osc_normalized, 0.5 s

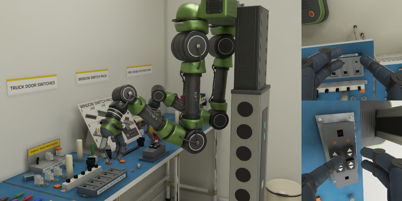R 353 -20 86, -26 0 -97, -97 0 26, 28, tips 0 -23 145, 12 22 146, -12 22 147. L 277 495 151, 0 0 -100, 21 98 0, 26, tips 0 22 146, 12 -21 147, -12 -21 146. Base. Camera -397 1456 545, 46 -87 -16, -88 -47 -1

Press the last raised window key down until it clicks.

[-0.003, 0.005, -0.127, 0.000, 0.000, 0.000, 0.55, 0.000, 0.000, 0.000, 0.000, 0.000, 0.000, 0.000, 0.000, 0.000, 0.000, 0.000, 0.000, 0.000, 0.000, 0.000, 0.58, 0.000, 0.000, 0.000, 0.000, 0.000, 0.000, 0.000, 0.000, 0.000, 0.000, 0.000, 0.000]
